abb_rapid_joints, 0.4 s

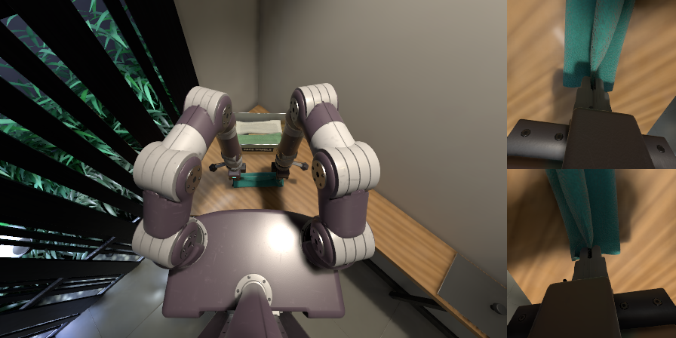R joints -12 41 36 98 1 4 -80, 377 -121 855, 0 0 -100, 100 1 0, 3. L joints -19 41 38 95 2 5 -72, 372 79 855, 0 0 -100, -100 -1 0, 5. Torso joints 805. Base. Head 0 63. Camera 6 0 1661, 45 0 -89, 0 -100 0
T_ROB_R: MoveAbsJ [-12.2,41.5,36.3,98.2,1.4,3.7,-79.9], vmax, fine, tool0;
T_ROB_R: g_MoveTo 3.3;
T_ROB_L: MoveAbsJ [-19.3,40.8,38.2,95.2,1.6,5.4,-71.7], vmax, fine, tool0;
T_ROB_L: g_MoveTo 4.7;
Set_torso [805.1];
Set_base [0.0,0.0,0.0];
Set_head [0.1,62.9];

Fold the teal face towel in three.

T_ROB_R: MoveAbsJ [-11.6,46.4,35.4,93.1,1.6,4.7,-80.7], vmax, fine, tool0;
T_ROB_R: g_MoveTo 1.3;
T_ROB_L: MoveAbsJ [-18.5,45.6,37.3,90.4,0.9,6.1,-71.9], vmax, fine, tool0;
T_ROB_L: g_MoveTo 0.0;
Set_base [0.0,0.2,0.0];
